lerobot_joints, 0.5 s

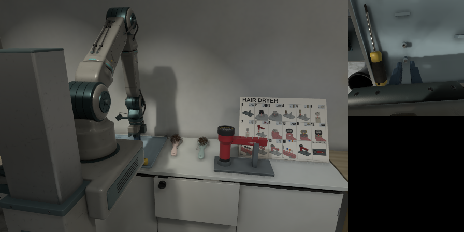R joints 0 46 1 125 -2 8 -89, 452 7 57, 1 1 -100, 100 4 1, 16. Torso joints 583. Base. Camera -568 -400 557, 93 20 -31, 21 -98 -2
{"j1.pos": 0.0, "j2.pos": 46.1, "j3.pos": 0.9, "j4.pos": 125.1, "j5.pos": -2.3, "j6.pos": 8.4, "j7.pos": -89.1, "grip.pos": 15, "t1.pos": 583.5, "forward.pos": 0.0, "left.pos": 0.0, "turn_left.pos": 0.0}

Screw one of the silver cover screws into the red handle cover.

{"j1.pos": 0.1, "j2.pos": 48.6, "j3.pos": 0.9, "j4.pos": 124.4, "j5.pos": -2.5, "j6.pos": 6.6, "j7.pos": -88.9, "grip.pos": 15, "t1.pos": 583.5, "forward.pos": 0.0, "left.pos": 0.0, "turn_left.pos": 0.0}
